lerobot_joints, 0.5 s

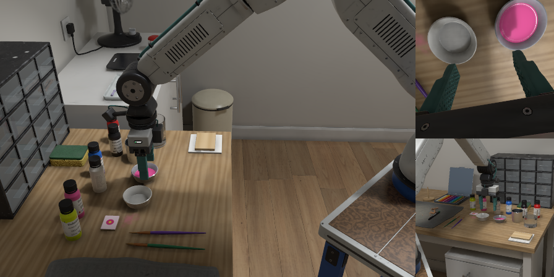R joints -40 43 89 0 49 -4, 747 403 832, 0 -1 -100, 70 -71 1, 67. Camera 66 821 1407, 62 -57 -53, -68 -74 0
{"j1.pos": -40.3, "j2.pos": 42.5, "j3.pos": 88.9, "j4.pos": -0.4, "j5.pos": 48.6, "j6.pos": -3.8, "grip.pos": 61}

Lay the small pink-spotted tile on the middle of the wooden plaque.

{"j1.pos": -48.8, "j2.pos": 51.3, "j3.pos": 75.4, "j4.pos": -0.1, "j5.pos": 53.3, "j6.pos": 4.5, "grip.pos": 61}
